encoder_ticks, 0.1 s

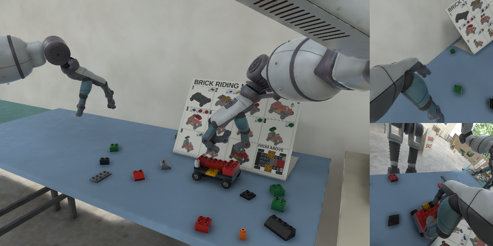R joints 74 43 -80 92 103 -75 -88, 586 -139 101, 3 -2 -100, -62 79 -4, 24, tips 24 27 134, 25 90 135, 8 54 92. L joints 9 57 -5 120 42 -64 24, 558 403 163, -1 1 -100, -99 10 1, 119, tips 21 14 152, 30 -130 154, 6 -130 154. Torso joints 535. Base. Camera -119 -468 447, 79 53 -31, 56 -83 -1
2887,2540,1137,3090,3221,1199,1044,24,24,27,134,25,90,135,8,54,92,2152,2702,1997,3418,2528,1318,2324,119,21,14,152,30,-130,154,6,-130,154,535,0,0,2048

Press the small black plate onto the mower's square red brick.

2889,2543,1132,3076,3229,1142,956,23,24,27,133,25,87,135,9,54,92,2152,2702,1997,3418,2528,1318,2324,119,21,13,152,30,-130,154,6,-130,154,535,0,0,2048
